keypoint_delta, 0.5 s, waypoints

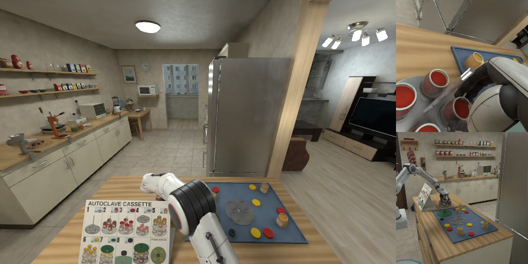R -165 747 640, 0 100 0, 70 0 72, 45, tips 21 33 176, 34 99 178, 9 99 177, -14 60 80, -31 60 73. Base. Camera 819, 0 37 93, 100 0 0

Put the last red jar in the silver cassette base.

R500509500496500497503500504t500498500i500503500m500503500r500499500l501500500 B500500500
